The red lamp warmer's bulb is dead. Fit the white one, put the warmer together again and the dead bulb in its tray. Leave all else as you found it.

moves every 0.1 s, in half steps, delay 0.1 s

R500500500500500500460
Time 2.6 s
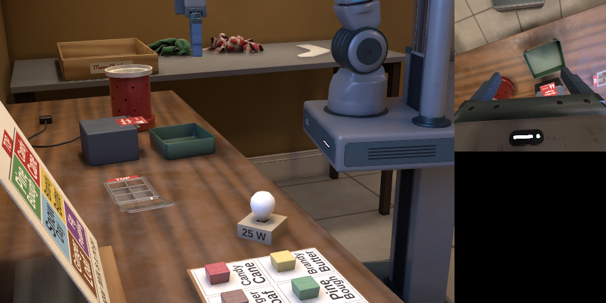C519 R479549586499600500509500400110e559461608

R491500511500518500460
R476500526500546500460
R461500541500568500460
R457500545500578500473
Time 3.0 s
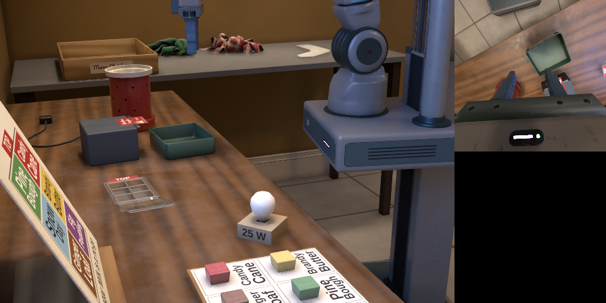C519 R476549589499600500490500401039e557461609

R457500545500582500500
R457500545500582500500
R455500547500580500500
R455500547500580500500
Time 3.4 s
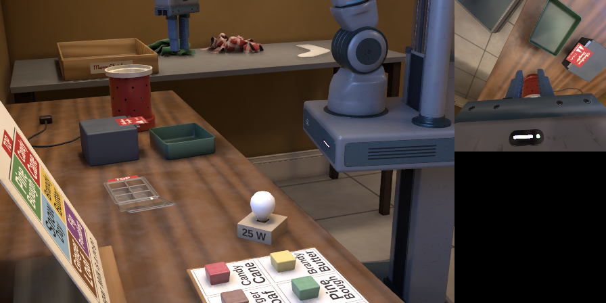C519 R468549599500600500438500421026e551463609

R457500545502582500500
R457502545502582500500
R457502545500580500500
R455500547500580500500
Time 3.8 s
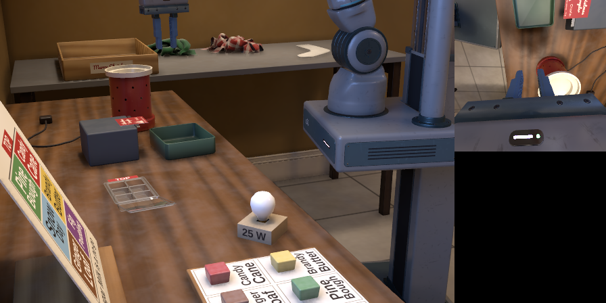C519 R459549608500600500406500467026e544466608

R455500545500582500500
R455500545500582500500
R457500545500580502500
R457500547502580500500
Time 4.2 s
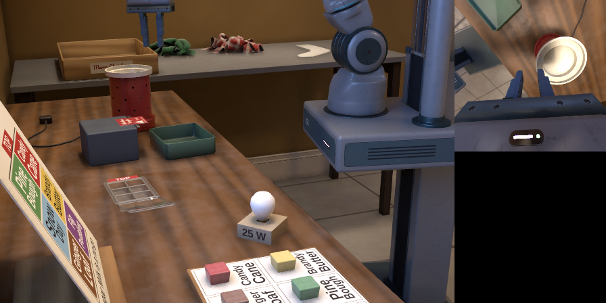C519 R450549617501600500403501523026e535470608

R457500545502580500500
R455502545502582500500
R455500547500582502500
R457500547500582502500
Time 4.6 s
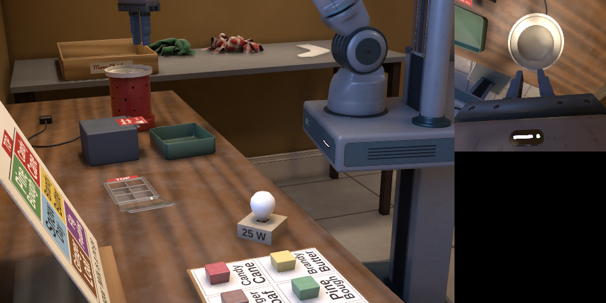C519 R441549626501600500430500571026e526475608

R457502545500578500500
R461502541500574500500
R470502530500554500500
hold
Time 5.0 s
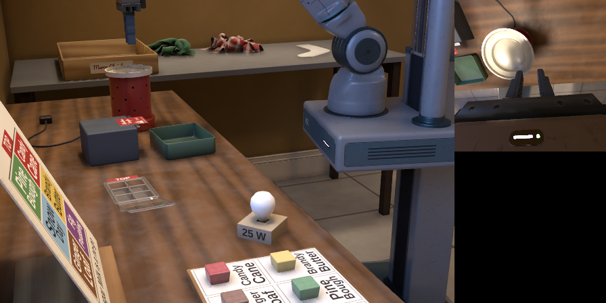C519 R433549635500600500476501597026e517482609

hold
R500498500
hold
R500506500
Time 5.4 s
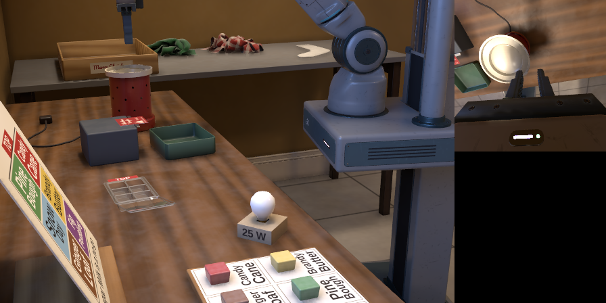C519 R432549636500600500481500598026e515484609

R498530498
R494552494502500500500
R492564495
R494560496
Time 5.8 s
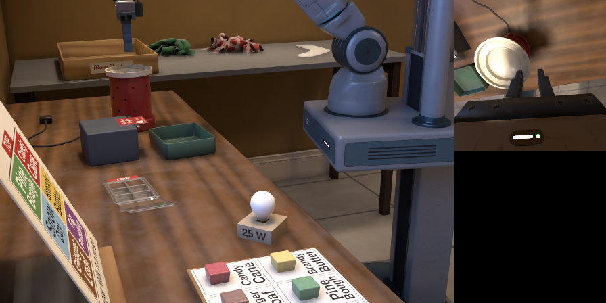C519 R431556636500600500481500598026e514485609

R498548498
R500536498
R500520498
hold
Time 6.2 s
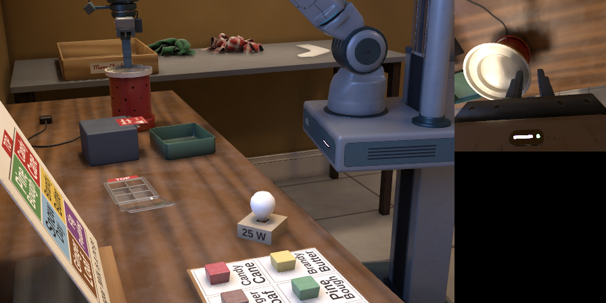C519 R431565635500600500481500598026e512487608

R500500500500500500474
hold
hold
hold
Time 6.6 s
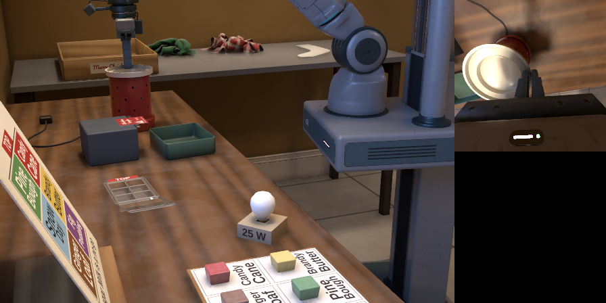C519 R431566635500600500481500598004e512487608

hold
hold
R500472502
R501448508
R505438540
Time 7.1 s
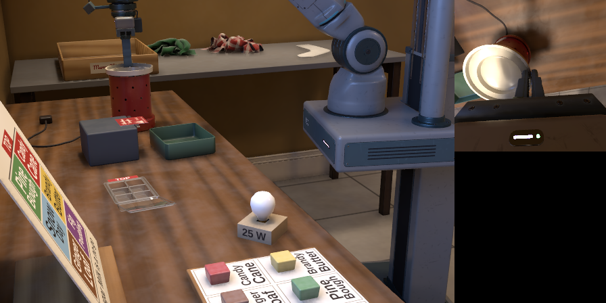C519 R431563635500600501481499598004e512487608

R507456576
R510478612498502500500
R513496625
R515518629
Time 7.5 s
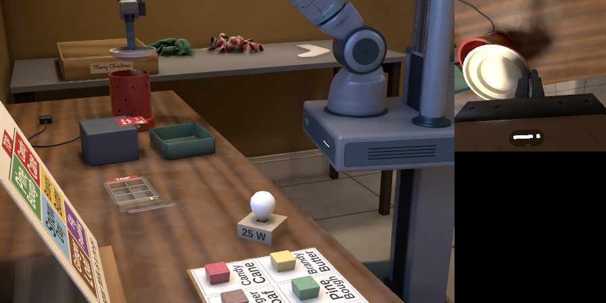C519 R432555651500600500481500598004e512486614

R514538617
R509576578
R504612534
R500634504
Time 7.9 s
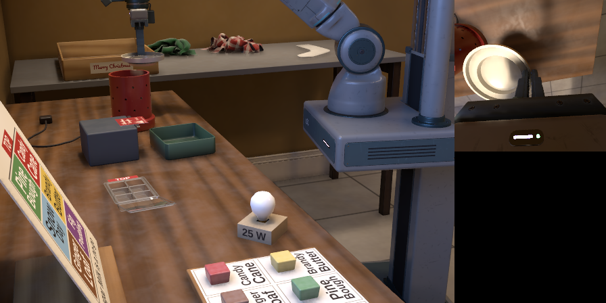C519 R435566671500600500482500598004e509491626

R500632498
R502608498
R502580498
R502542500
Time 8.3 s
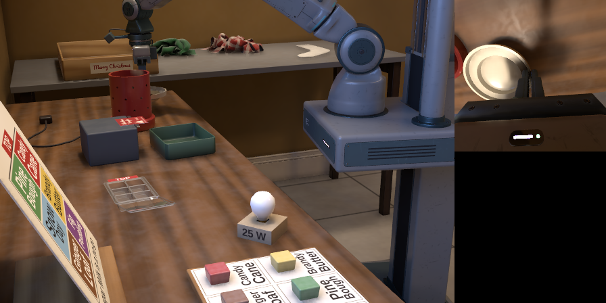C519 R435590671500600500481500598004e503499626

R500514500
hold
hold
hold
R502508500
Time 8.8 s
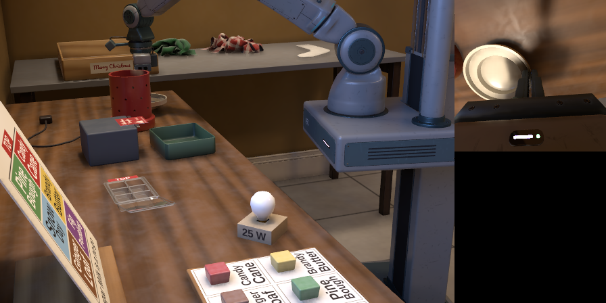C519 R435594671500600500481500598004e502501626

R502518500
R502524498498500500500
R500522498498500500522
R500514500
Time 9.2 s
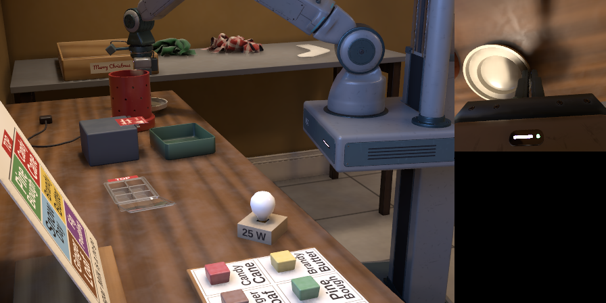C519 R435597671500600500481500598004e501502627

R500506500500500500500
hold
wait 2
R500476500
R500446500500500500526
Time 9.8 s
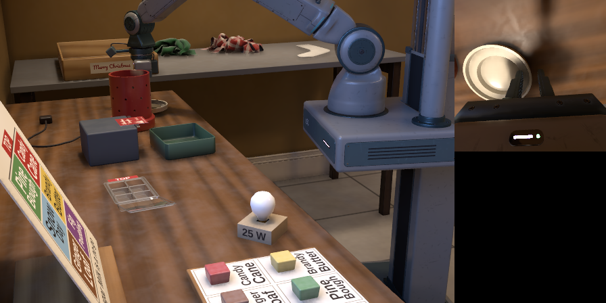C519 R435598671500600500481500598026e501502627

R498410502500502500500
R500392500500504500500
R498380498500506500500
R499380490500508500500
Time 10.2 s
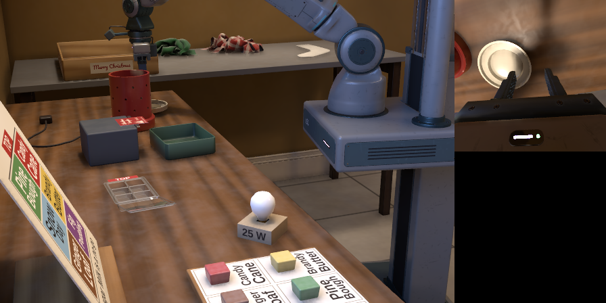C519 R435583671500600500483500598052e504497626

R498394466500508500500
R498412436500508500500
R497442404500508498500
R498470388502508498500
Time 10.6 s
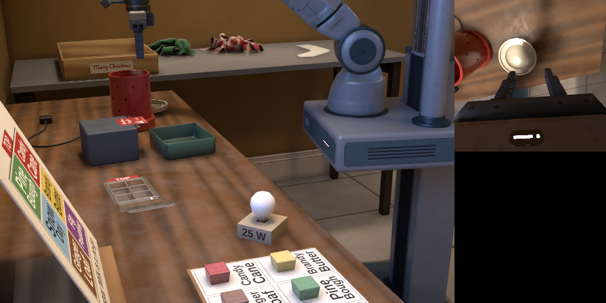C519 R435562665499600500488500599052e510489622

R498494382500508498500
R498500380500508500500e522480446
R498504380500506500500
R498502384500506500500
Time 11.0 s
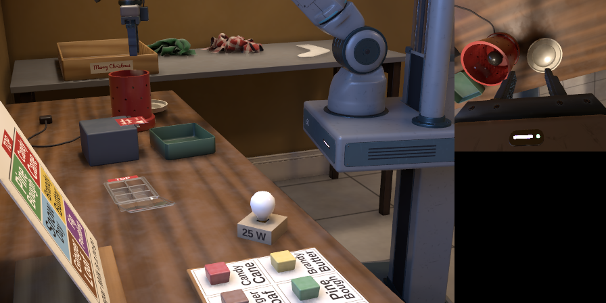C519 R434558642500600500494500600052e514485610

R499502404500506500500
R499502432
R500500466
R499500488
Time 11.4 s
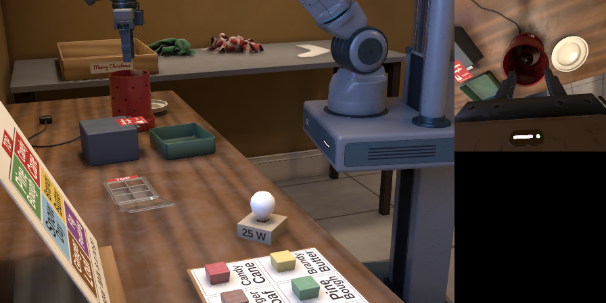C519 R434559622500600500498500600052e517483601

hold
hold
R500526500500502500500
R500552502
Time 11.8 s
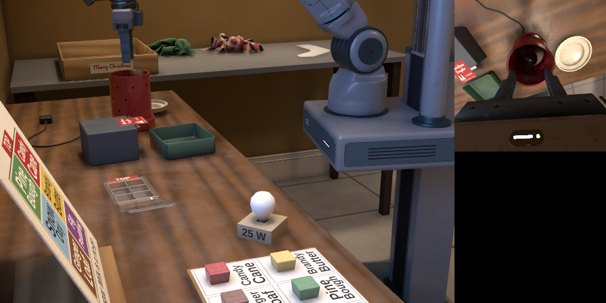C519 R434559621500600500498500600052e517483601

R500576500500504500500
R500582500
R502580500500504500500
R500568500
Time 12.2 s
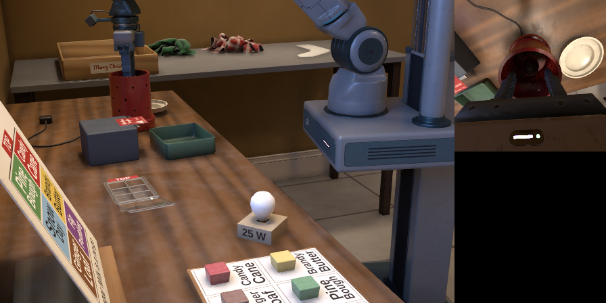C519 R433574621500600500500500600052e514486600

R500554500
R500542500
R500524502
hold
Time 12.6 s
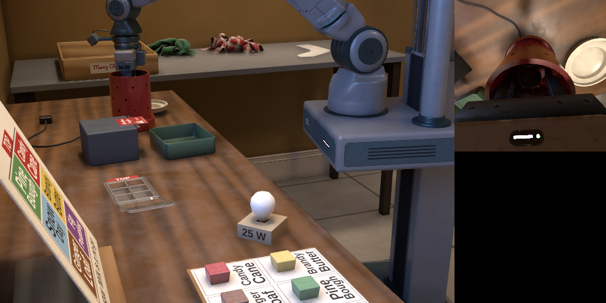C519 R433584621500600500501500600052e511490599

hold
R500498500500500500482
hold
hold
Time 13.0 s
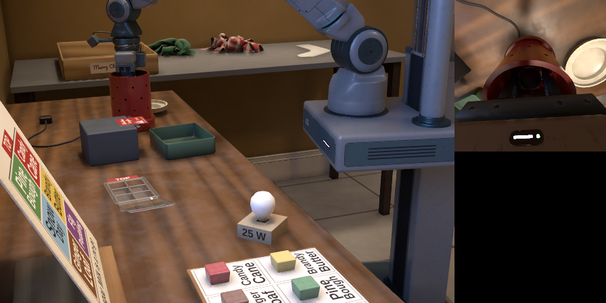C519 R433585621500600500501500600038e510490599

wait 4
R500500500500494500500
R500502500500462500500
R500504500498426500500
R500506500498404500500
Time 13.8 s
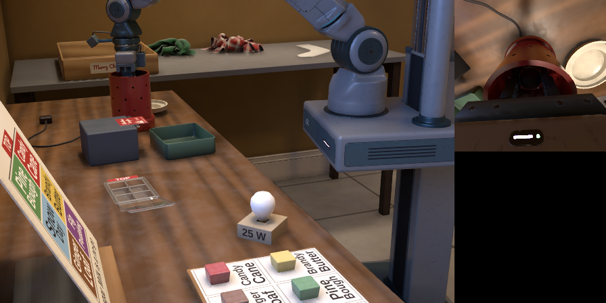C519 R433585621500600500492500600038e510490600

R500508500498398500500
R502506500498398500500
R502506500498400500500
R502506500500400500500
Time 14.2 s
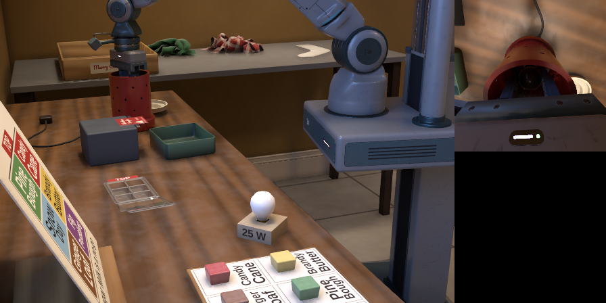C519 R433584621500600500431500573038e511488605

R502506500500400500500
R502506500500398498500
R502506500498398498500
R502506500498398498500
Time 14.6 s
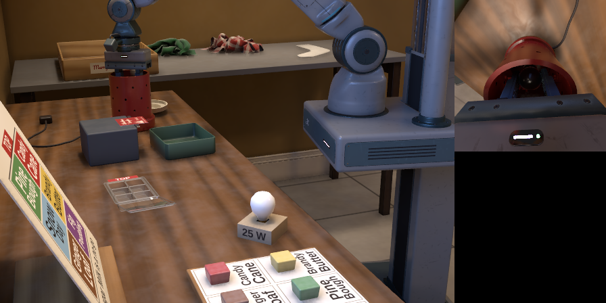C519 R433584621499600500401499512038e511487610

R502508500498400500500
R502506500500400500500
R502506500500400500500
R502506500500398500500
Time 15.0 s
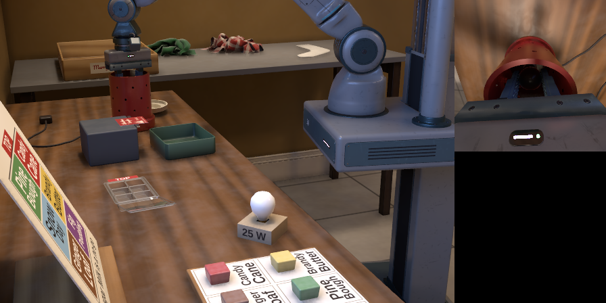C519 R433584621499600500416499446038e512487616

R502508500500398498500
R502506500498400498500
R502506500498400500500
R502508500498400500500
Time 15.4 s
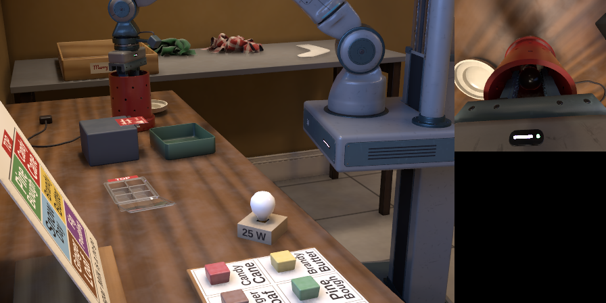C519 R433584621500600500470500405038e512487621

R502508500500398500500
R502506500500398500500
R502506500500398500500
R502506500500400500500
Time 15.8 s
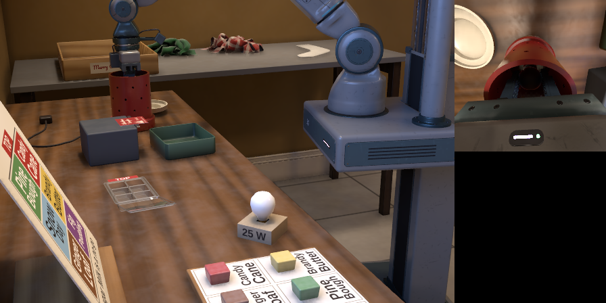C519 R433584621499600500538500408038e512488627

R502506500500400500500
R502506500498400500500
R502506500500398500500
R502506500500398500500
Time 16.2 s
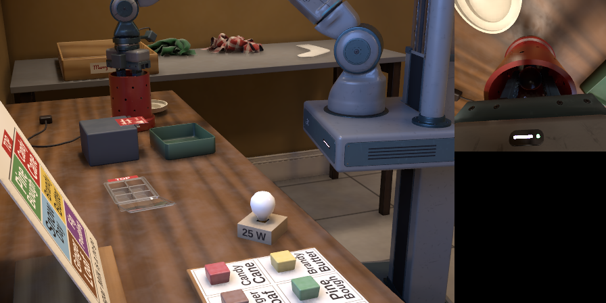C519 R433584621499600500588500453038e512489632

R502506500500400500500
R502506500498400500500
R500506500500398500500
R500506500500398500500
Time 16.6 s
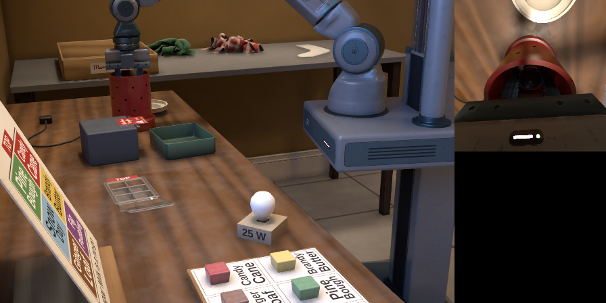C519 R433584621500600500598500520038e512491638

R500506500500400500500
R500506500498400500500
R500506500498400500500
R500506500498398500500
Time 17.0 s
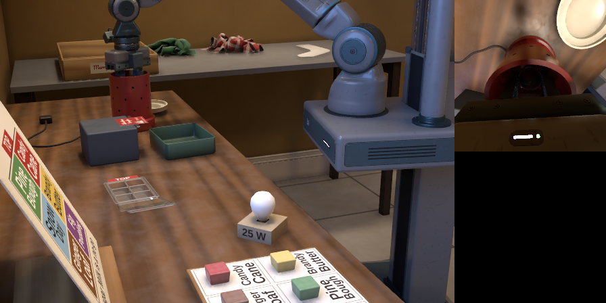C519 R433584621500600500562500578038e512494643

R500506500498398502500
R500506500498410502500
R500506500498446500500
hold
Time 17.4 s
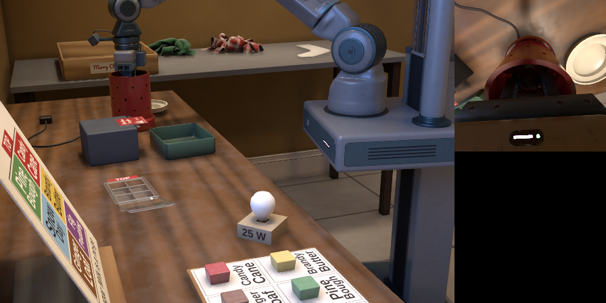C519 R433584621500600500500500600038e511497648

hold
R500500500500500500512
hold
hold
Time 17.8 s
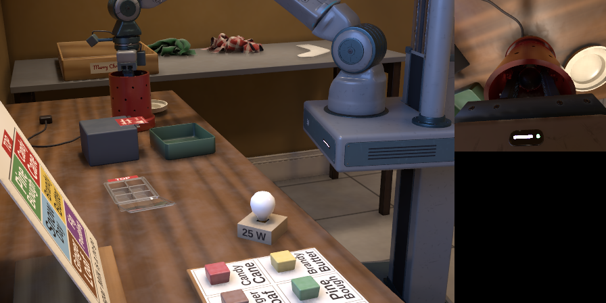C519 R433584621500600500491500600045e511498649

hold
R500500500500502500500
R500502500500532500500
R500504498500576500500
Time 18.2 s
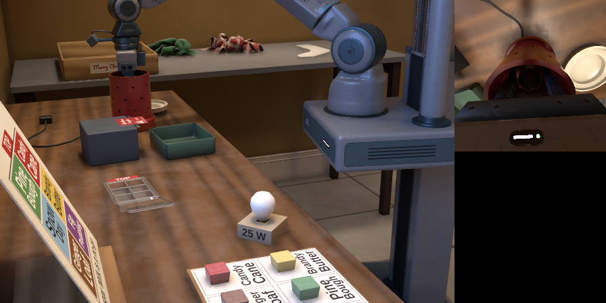C519 R433585621500600500492500600050e511498649

R502504498500606498500
R502502500500616498500
R500500502500618498500
R500500500500618500500
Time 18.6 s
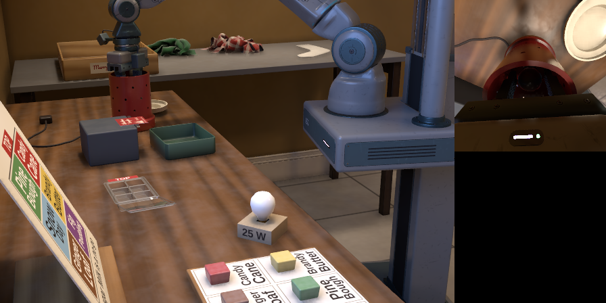C519 R433585621500600500560500580050e512494644

R500498500502616500500
R500498500502616498500
R500498500500618498500
R500500500500618500500
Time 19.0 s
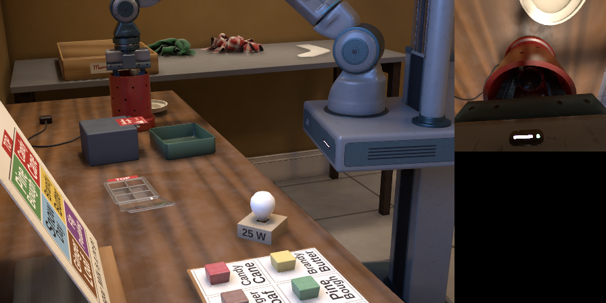C519 R433585621500600500599500512050e512491637

R500500500502616500500
R500500498502616498500e500492472
R500500500500618498500
R500500502500618498500
